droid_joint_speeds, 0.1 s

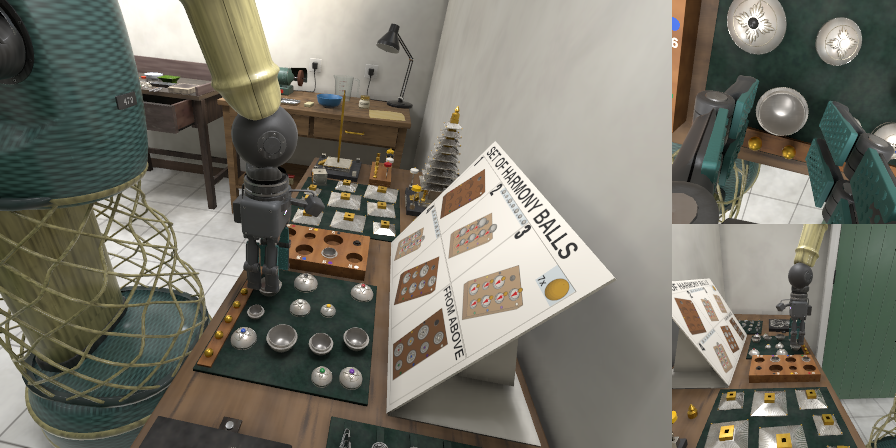R joints 141 11 1 127 -35 -17 31, 578 -262 60, 0 0 -100, -6 -100 0, 48. Torso joints 577. Camera 705 -696 429, -4 86 -52, 99 10 8

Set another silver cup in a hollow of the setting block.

[-0.17, -0.06, -0.03, -0.04, 0.00, 0.15, 0.01, 0.57, 0.001]
